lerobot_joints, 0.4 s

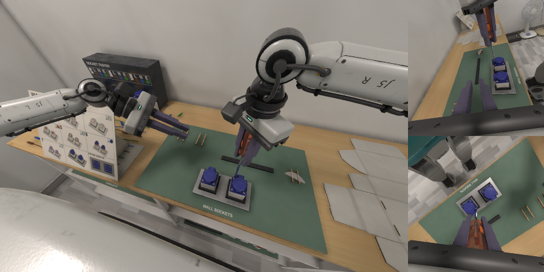R joints 100 17 -87 102 -80 94 -49, 387 -13 218, 0 0 -100, 71 71 0, 25. L joints 48 81 -52 117 -54 48 -68, 431 187 216, 26 -79 -55, -96 -18 -19, 20. Torso joints 377. Base. Camera 146 24 545, 64 21 -74, 31 -95 0
{"right_j1.pos": 99.5, "right_j2.pos": 16.6, "right_j3.pos": -86.5, "right_j4.pos": 102.2, "right_j5.pos": -79.6, "right_j6.pos": 93.8, "right_j7.pos": -48.9, "right_grip.pos": 19, "left_j1.pos": 47.6, "left_j2.pos": 81.1, "left_j3.pos": -52.4, "left_j4.pos": 117.5, "left_j5.pos": -53.9, "left_j6.pos": 47.7, "left_j7.pos": -68.5, "left_grip.pos": 16, "t1.pos": 376.7, "forward.pos": 0.0, "left.pos": 0.0, "turn_left.pos": 0.0}

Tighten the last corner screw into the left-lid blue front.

{"right_j1.pos": 96.9, "right_j2.pos": 15.8, "right_j3.pos": -83.8, "right_j4.pos": 101.7, "right_j5.pos": -81.7, "right_j6.pos": 96.7, "right_j7.pos": -104.0, "right_grip.pos": 0, "left_j1.pos": 47.5, "left_j2.pos": 81.1, "left_j3.pos": -52.5, "left_j4.pos": 117.5, "left_j5.pos": -53.9, "left_j6.pos": 47.6, "left_j7.pos": -68.6, "left_grip.pos": 16, "t1.pos": 377.0, "forward.pos": 0.0, "left.pos": 0.0, "turn_left.pos": 0.0}
